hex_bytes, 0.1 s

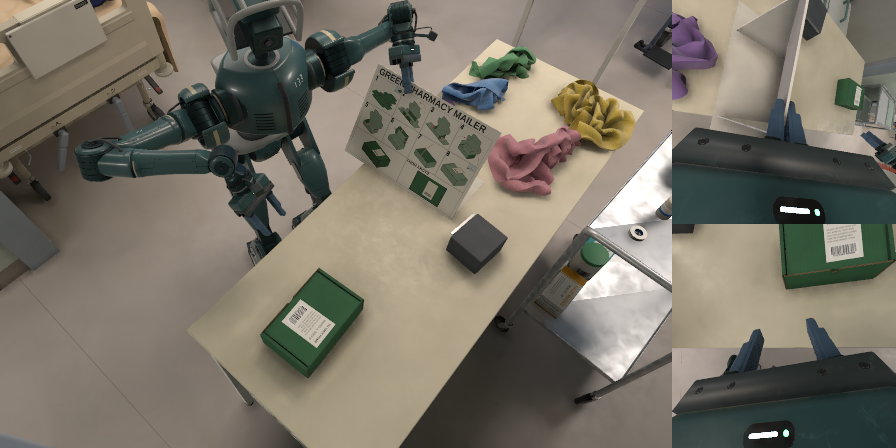R -161 1070 674, 50 82 -29, -51 0 -86, 60. L 215 1002 1088, 16 72 -68, -57 -50 -66, 3. Base. Camera 1248, 0 85 53, 100 0 0

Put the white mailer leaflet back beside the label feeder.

80080080080080080073D8238247CD800800800FD9800800800
